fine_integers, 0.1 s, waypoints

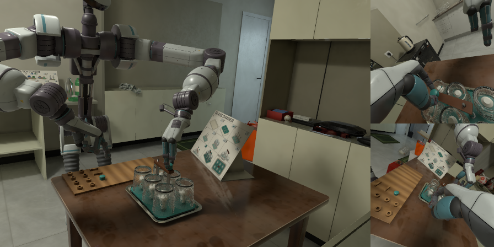R 567 -132 194, 0 -1 -100, -1 100 -1, 0, tips 44 96 117, 40 136 150, 7 50 80. L 680 143 183, 4 -3 -100, -72 69 -5, 8, tips 22 -39 153, 24 -80 156, 9 -56 86. Base. Camera 1494 -330 572, -81 53 -24, 53 85 7
56679,-13209,19405,-233,31372,-125,0,4378,9579,11700,4026,13570,14992,717,4988,7970,67993,14337,18302,-12193,28666,-623,822,2162,-3912,15340,2438,-7978,15560,884,-5570,8636,0,0,0

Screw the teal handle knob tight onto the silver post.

56737,-13211,19454,-131,31439,41,0,4386,9545,11725,4020,13566,14995,716,4990,7960,68045,14382,18312,-12248,28818,-668,0,1251,-5202,15184,3396,-6715,15290,881,-5572,8608,32,47,5
